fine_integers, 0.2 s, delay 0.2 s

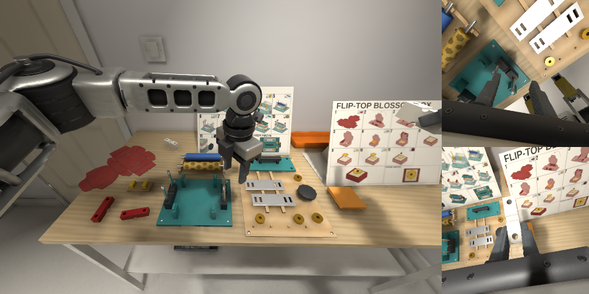R 368 -394 316, 63 0 -78, 0 -100 0, 20. L 406 -38 141, 0 0 -100, -81 -58 -1, 51. Base. Head 0 37. Camera 127 0 438, 80 0 -61, 0 -100 0
36819,-39441,31603,29597,-46,10500,1965,40601,-3843,14072,-27882,14383,-42,5147,0,0,0,-11,6505

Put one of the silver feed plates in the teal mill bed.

36814,-39437,31627,29600,-41,10517,0,40411,-10279,11267,-25339,18552,-75,5147,-3,-2,1,-37,6507
